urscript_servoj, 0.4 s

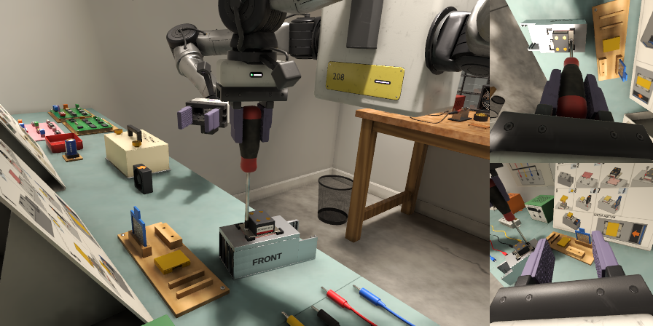R joints 86 56 -122 136 -41 -53 116, 462 -138 200, 82 57 -5, 57 -82 0, 52. L joints 113 28 -115 103 107 -73 133, 507 108 236, 0 0 -100, 91 -42 0, 29. Torso joints 367. Camera 826 508 368, -58 -74 -34, -80 60 3
servoj([1.5095, 0.9781, -2.1262, 2.3655, -0.7233, -0.9173, 2.0225]) # right
rq_move(114) # right
servoj([1.9714, 0.4920, -2.0091, 1.7977, 1.8761, -1.2727, 2.3185]) # left
rq_move(177) # left
set_torso([0.367])

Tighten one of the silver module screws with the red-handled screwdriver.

servoj([1.9565, 0.4943, -1.9990, 1.7981, 1.8625, -1.2787, 2.2220]) # left
rq_move(255) # left
